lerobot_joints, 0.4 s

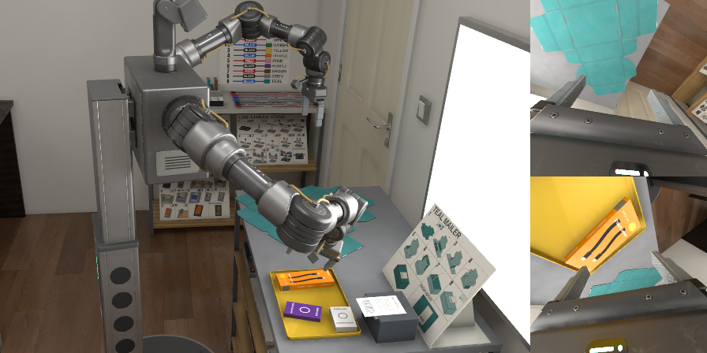R joints 54 62 -73 107 -64 9 71, 402 -300 893, -11 53 -84, -83 43 37, 110. L joints 117 15 -122 77 -72 31 149, 610 195 1141, 0 0 -100, 0 100 0, 110. Torso joints 819. Base. Camera -245 -1581 1821, 33 84 -43, 94 -34 5
{"right_j1.pos": 53.9, "right_j2.pos": 61.6, "right_j3.pos": -73.3, "right_j4.pos": 106.5, "right_j5.pos": -64.0, "right_j6.pos": 8.6, "right_j7.pos": 71.0, "right_grip.pos": 100, "left_j1.pos": 117.4, "left_j2.pos": 15.1, "left_j3.pos": -122.0, "left_j4.pos": 77.2, "left_j5.pos": -72.3, "left_j6.pos": 30.8, "left_j7.pos": 149.5, "left_grip.pos": 100, "t1.pos": 818.9, "forward.pos": 0.0, "left.pos": 0.0, "turn_left.pos": 0.0}

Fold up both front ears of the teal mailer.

{"right_j1.pos": 70.0, "right_j2.pos": 43.1, "right_j3.pos": -92.3, "right_j4.pos": 103.5, "right_j5.pos": -63.9, "right_j6.pos": 2.9, "right_j7.pos": 55.9, "right_grip.pos": 100, "left_j1.pos": 117.4, "left_j2.pos": 15.2, "left_j3.pos": -121.9, "left_j4.pos": 77.3, "left_j5.pos": -72.3, "left_j6.pos": 30.9, "left_j7.pos": 149.5, "left_grip.pos": 100, "t1.pos": 819.1, "forward.pos": -0.1, "left.pos": 0.0, "turn_left.pos": 0.0}
